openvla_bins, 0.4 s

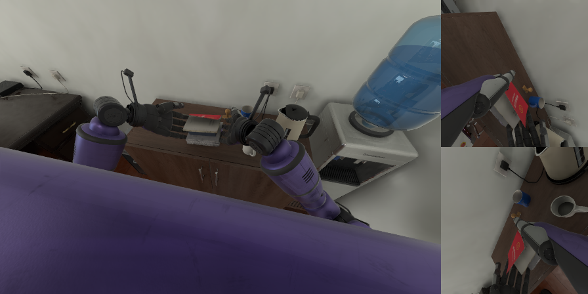R -61 -157 677, -86 -38 34, 34 7 94, 52, tips 98 182 130, 47 255 166, 8 266 181, -31 255 168, -69 215 149. L -109 -148 704, 98 0 21, 21 1 -98, 52, tips 97 -182 130, 47 -251 169, 8 -269 177, -31 -255 169, -70 -215 149. Camera 682, 0 -60 -80

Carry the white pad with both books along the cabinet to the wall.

127 126 125 129 127 128 78 128 128 128 128 128 128 128 130 126 129 126 130 127 129 127 128 128 128 128 128 128 57 128 128 128 128 128 128 128 129 128 128 129 129 128 128 128
